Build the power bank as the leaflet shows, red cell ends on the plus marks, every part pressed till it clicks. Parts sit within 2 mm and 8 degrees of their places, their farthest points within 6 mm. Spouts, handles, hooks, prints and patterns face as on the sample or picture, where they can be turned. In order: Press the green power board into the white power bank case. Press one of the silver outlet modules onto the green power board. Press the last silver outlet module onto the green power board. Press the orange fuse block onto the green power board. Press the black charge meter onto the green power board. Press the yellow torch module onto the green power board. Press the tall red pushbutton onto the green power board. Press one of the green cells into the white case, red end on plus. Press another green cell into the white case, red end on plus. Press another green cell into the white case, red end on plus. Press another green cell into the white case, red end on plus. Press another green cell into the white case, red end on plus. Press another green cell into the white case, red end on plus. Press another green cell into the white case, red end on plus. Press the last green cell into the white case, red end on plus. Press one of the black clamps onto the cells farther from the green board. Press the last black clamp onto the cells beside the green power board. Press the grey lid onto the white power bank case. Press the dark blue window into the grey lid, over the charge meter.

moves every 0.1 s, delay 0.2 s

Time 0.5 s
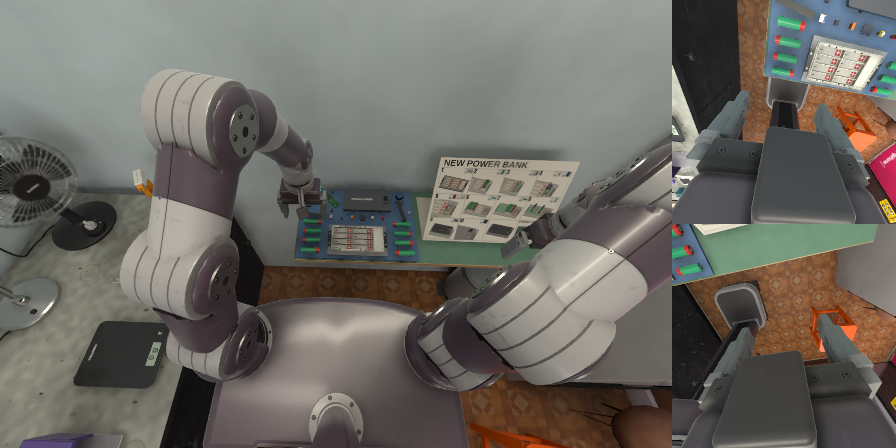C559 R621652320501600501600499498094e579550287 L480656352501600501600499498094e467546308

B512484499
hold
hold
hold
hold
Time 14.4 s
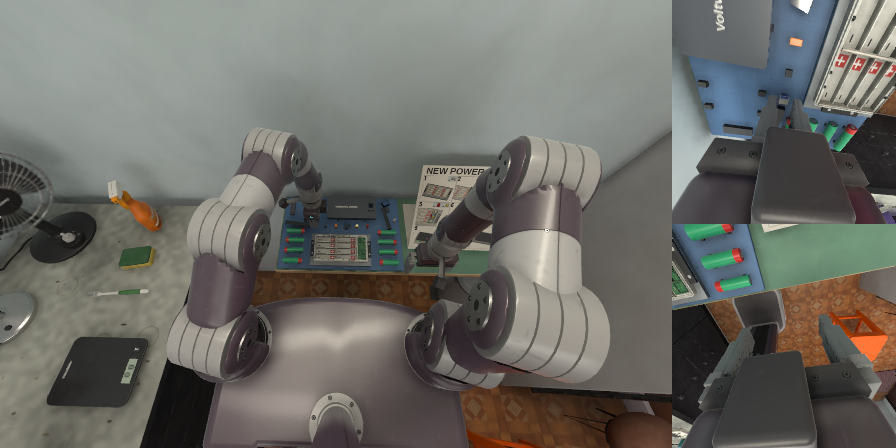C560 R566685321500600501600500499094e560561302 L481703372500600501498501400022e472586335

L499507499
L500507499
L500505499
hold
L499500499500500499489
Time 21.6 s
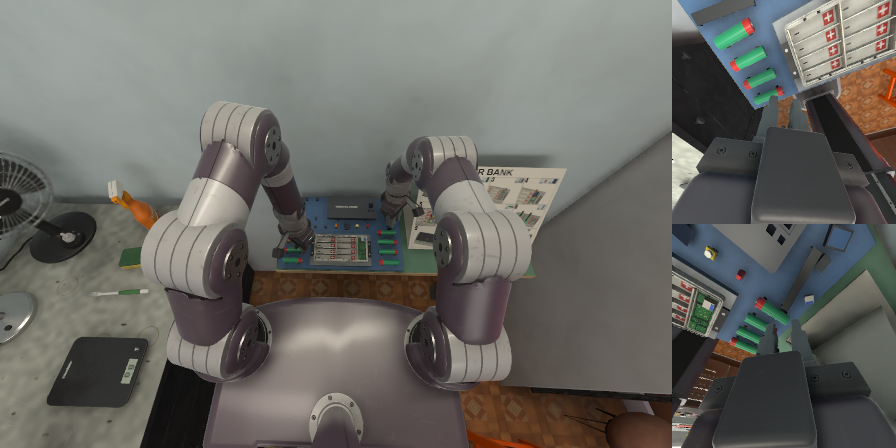C560 R551696370510599491567500574022e546583329 L470688339501600501586499448019e468564322

R506511504 L449500481500472501500
L461500485500478500500
L473500491500485500500
R501500500 L486500496500492500500
hold
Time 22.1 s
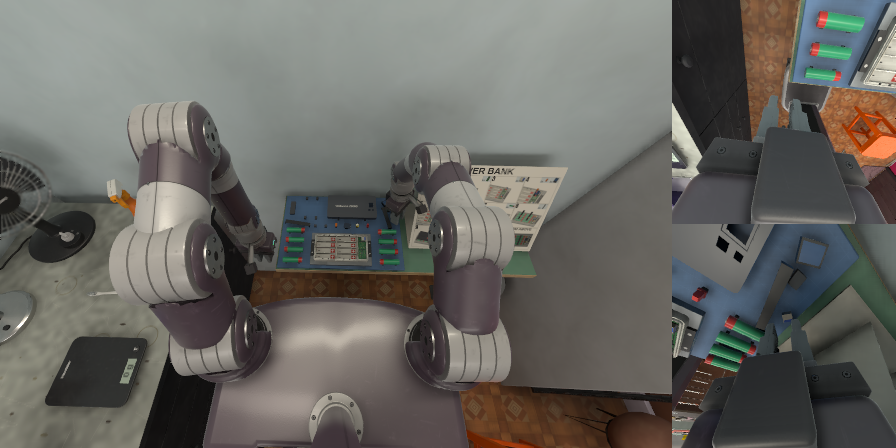C560 R556703376510599492567499574022e549594335 L445688331500600501600500494019e448562319

hold
hold
L499500498
hold
hold
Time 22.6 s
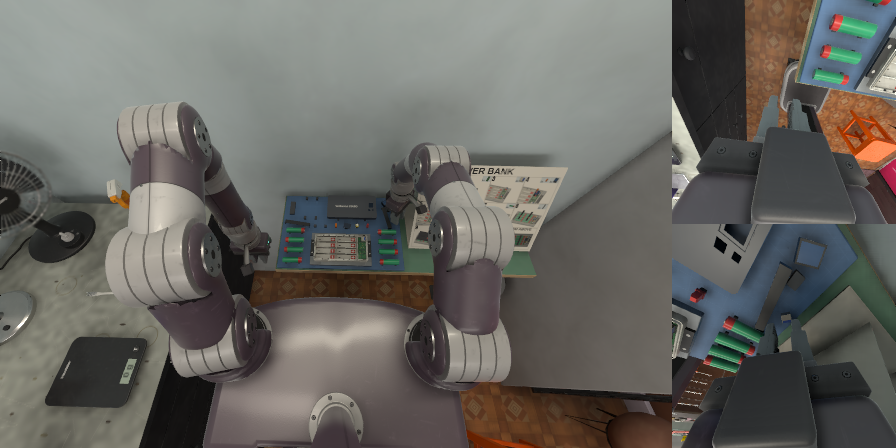C560 R556703376510599492567499574022e549594335 L442688330500600501600500499019e445562318

R502501500500499500500
R503504500
R504506500
R504507499
R502506499
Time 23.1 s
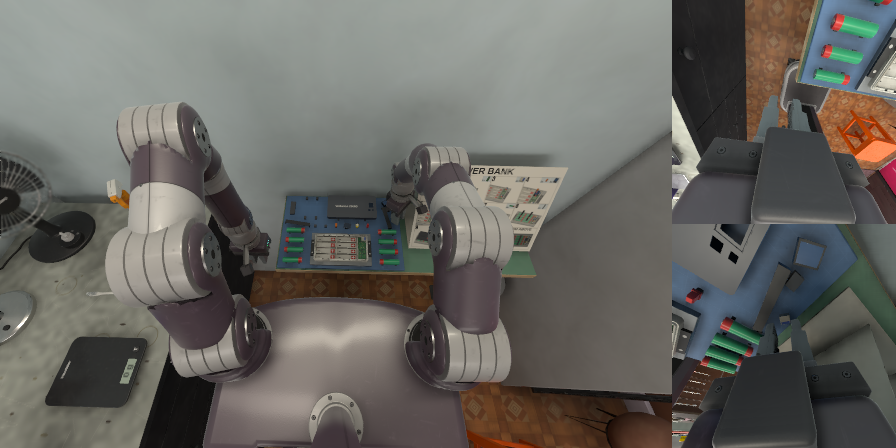C560 R556705376510599492566499575022e549595335 L442688330500600501600500499019e444562319

R500504499
R500502499 L500499499
R500500499500500499489
hold
hold
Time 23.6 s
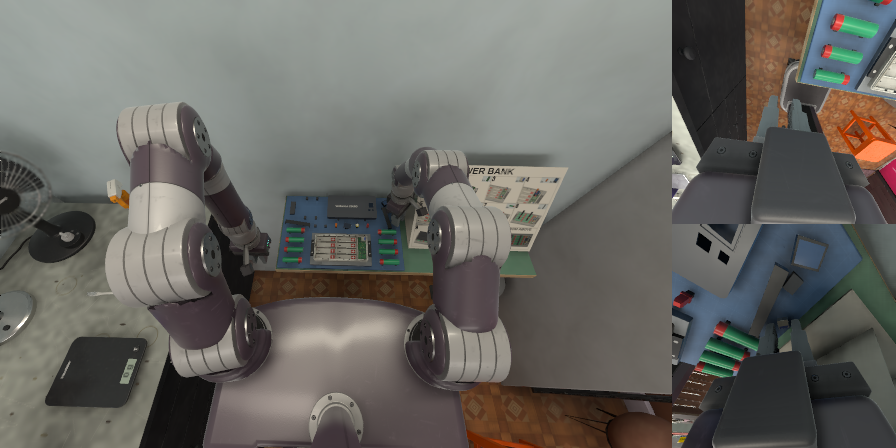C560 R557707376511599492566499575022e550598336 L442688330500600501600500499019e444562318

hold
R500499499500500501493
R500496499
R499491497500499500500
R493482491500495500500
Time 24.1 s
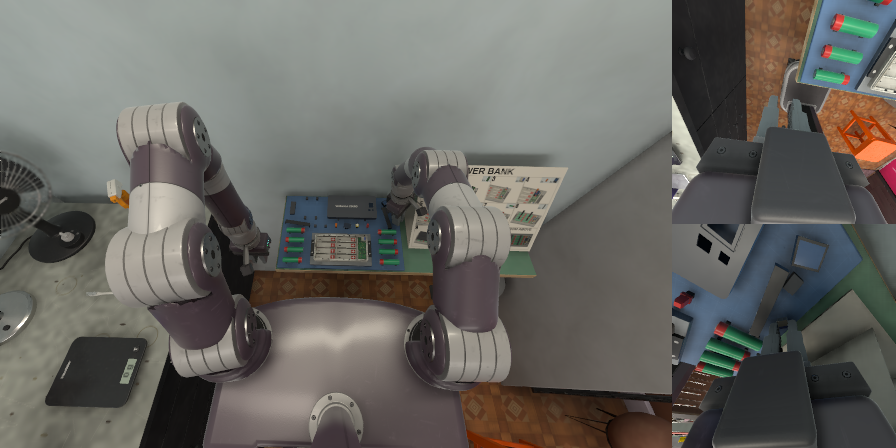C560 R557707376511599491566499575013e550598336 L442688330500600501600500499019e444562318

R486477483500491500500
R476480471500485500500
R468487461499479500500
R463493456499476500500
R462498454499475500500
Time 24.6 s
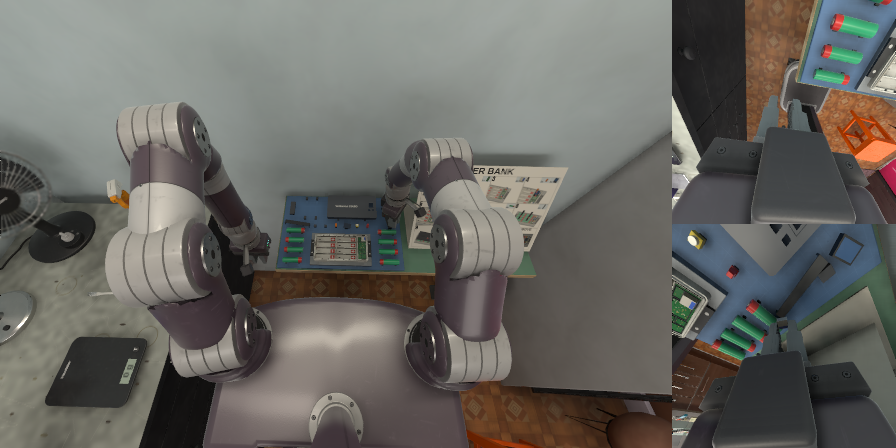C560 R549699367512599494552498586013e546586331 L442688330500600501600500499019e444562318

R463500454499475500500
R466501457499476501500
R474502466499482501500
R482503477499488501500
R490502488499493501500
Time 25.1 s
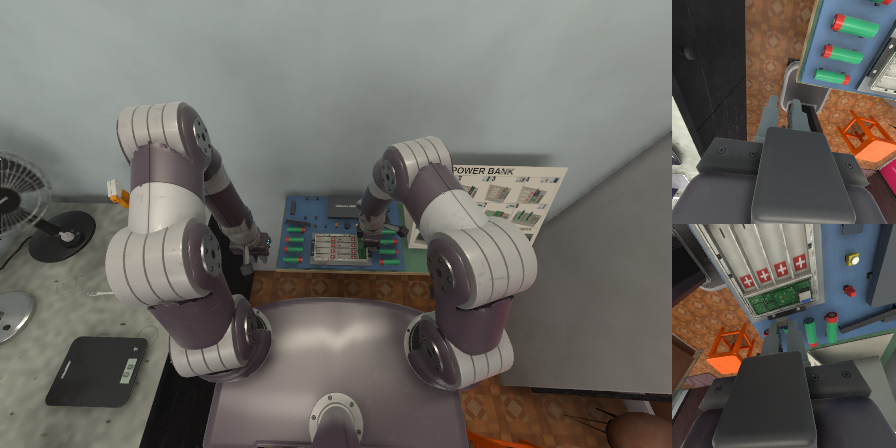C560 R530698344514599500510499600013e531577320 L442688330500600501600500499019e445562319

R497502495
R500501498500500500500
L501499499
hold
hold
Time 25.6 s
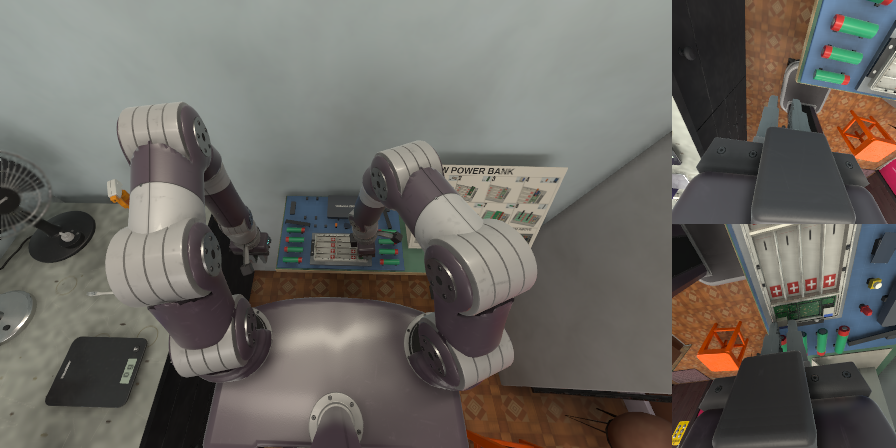C560 R526699340514599500501500600013e527577317 L442688330500600501600500499019e445562319

hold
hold
hold
R502499499
hold
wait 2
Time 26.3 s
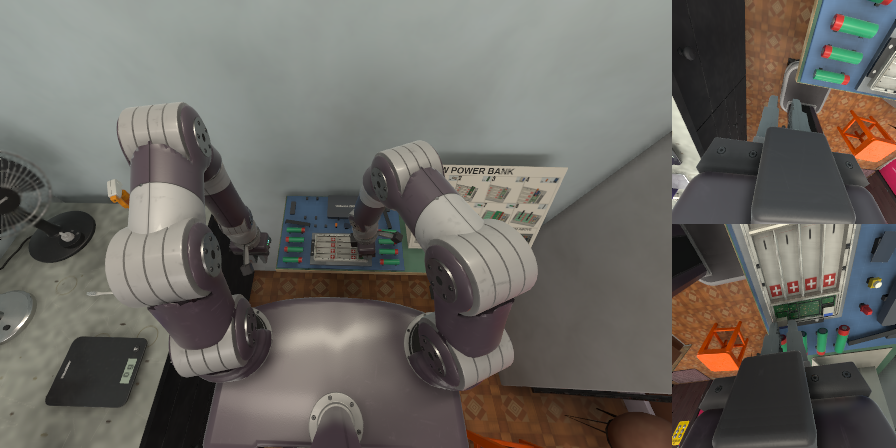C560 R527699340514599500502500600013e527577317 L442688330500600501600500499019e445562319

R500500499
R500501500
R500502500
R500503499
R500503499
R500503499
R501502499
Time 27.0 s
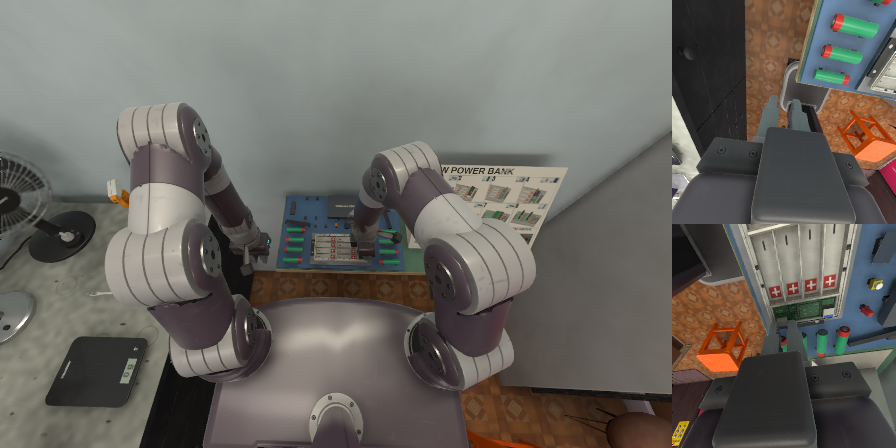C560 R526700340514599500502500600013e527578318 L442688330500600501600500499019e445562319

R501501499501500500510
R500501499501500500506
R500500499
hold
hold
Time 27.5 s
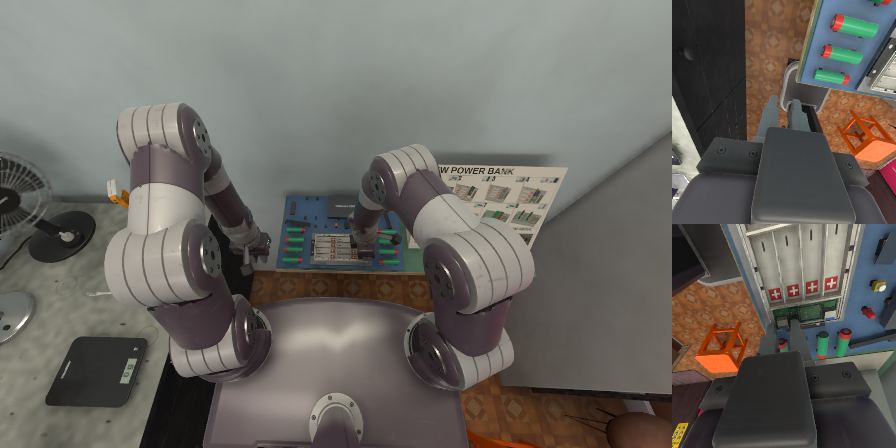C560 R526702340514599501502499600019e527579318 L442688330500600501600500499019e445562318

R501496499
R500493499500500501500
R498495498499500504500
R496498498500500508500
R494500499500500510500
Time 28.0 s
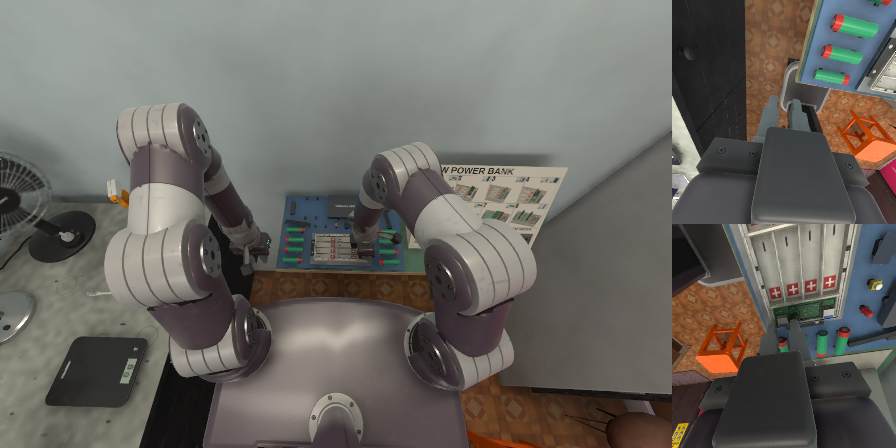C560 R526700340513599501502499600019e527578318 L442688330500600501600500499019e445562318

R495500500500500509500
R498500500
R500500500
hold
hold
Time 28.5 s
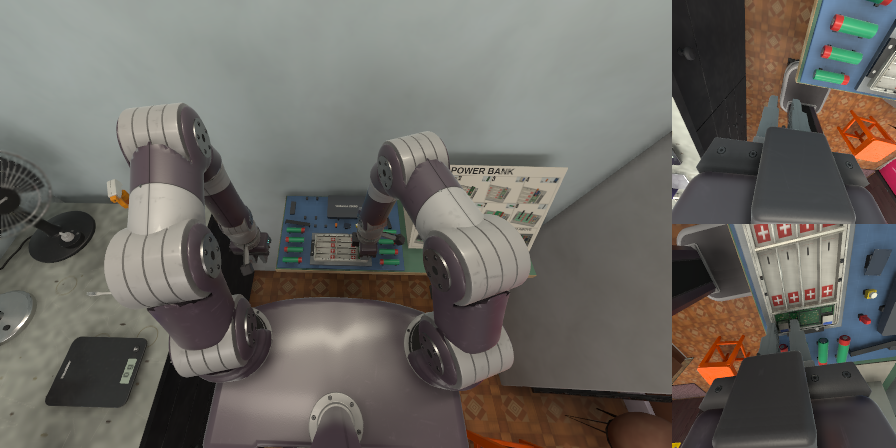C560 R524700340500600500501500600019e529576321 L442688330500600501600500499019e445562318

R501499499501500500481
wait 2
R500500499
hold
R500501499
R501502499
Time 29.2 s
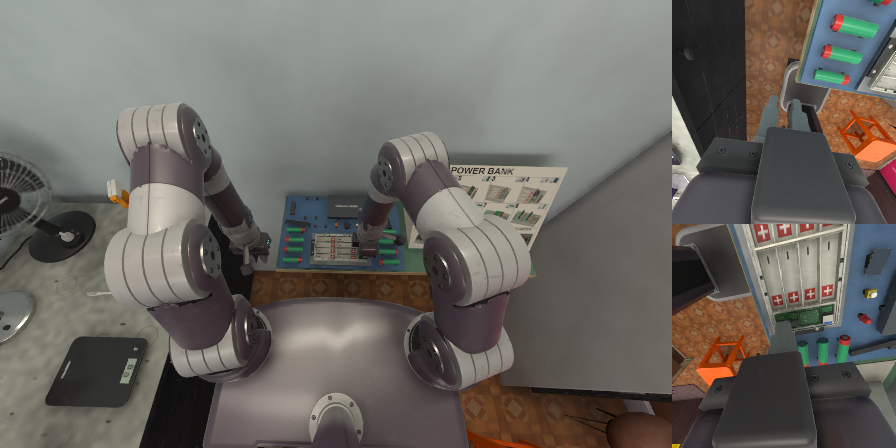C560 R524700340500600501502499600000e529576321 L442688330500600501600500499019e445562318

R501504499
R501506499
R500508499
R500510499
hold
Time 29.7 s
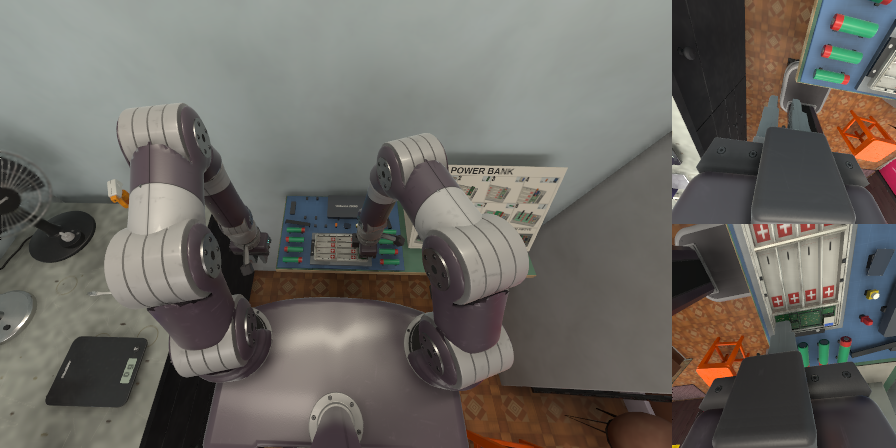C560 R524702341500600501502499600000e529577322 L442688330500600501600500499019e445562319

hold
R501510499
hold
hold
R501505499
